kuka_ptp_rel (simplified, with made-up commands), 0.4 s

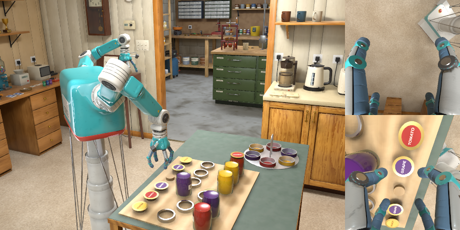R joints 38 129 -78 142 88 -44 -66, 175 -482 980, 0 0 -100, -6 100 0, 68, tips 0 -41 123, 41 0 123, 0 41 123, -41 0 123. L joints 47 91 -16 111 -72 114 -52, 345 439 1204, 0 0 -100, 0 -100 0, 126, tips 0 73 123, 73 0 123, 0 -73 123, -73 0 123. Torso joints 521. Base. Camera -334 -1674 1645, 41 85 -33, 90 -44 -3

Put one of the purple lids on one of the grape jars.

R: PTP_REL {A1 -1.47, A2 -2.19, A3 -1.12, A4 -0.28, A5 -4.10, A6 1.44, A7 3.02}
R: GRIP(67.5)
L: PTP_REL {A1 0.16, A2 -0.12, A3 -0.09, A4 -0.01, A5 -0.04, A6 0.09, A7 0.10}
